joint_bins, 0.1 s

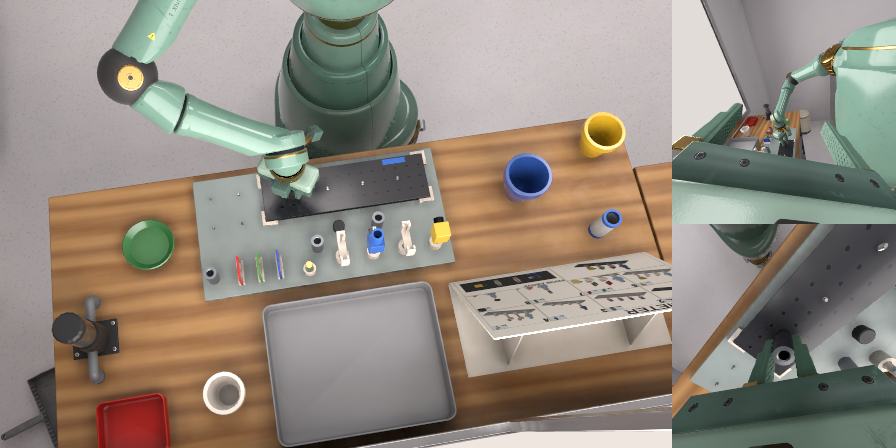R joints 55 66 -91 107 82 -72 125, 344 -346 57, 0 0 -100, 83 56 0, 24. L joints 51 41 -25 109 -69 86 -98, 381 103 523, -26 -96 -7, -87 26 -42, 110. Torso joints 414. Base. Camera 794 -536 1367, -25 17 -96, 54 84 1

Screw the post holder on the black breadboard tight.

127 129 129 128 128 129 134 0 128 128 128 128 128 128 128 255 128 128 128 128
